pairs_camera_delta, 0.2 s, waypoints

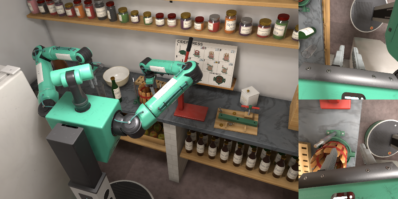R 36 -65 1739, 25 73 63, -18 68 -71, 58. L -333 -89 1552, 13 74 66, -45 64 -63, 21. Base. Camera 1341, -11 -73 -67

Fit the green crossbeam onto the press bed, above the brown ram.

R: position x=+51 y=+34 z=-30 rotation rx=-0.2 ry=+3.7 rz=-0.1 | L: position x=+1 y=+0 z=+1 rotation rx=+0.3 ry=-0.5 rz=+0.1 | base forward=-1 left=+1 turn_left=+0.0
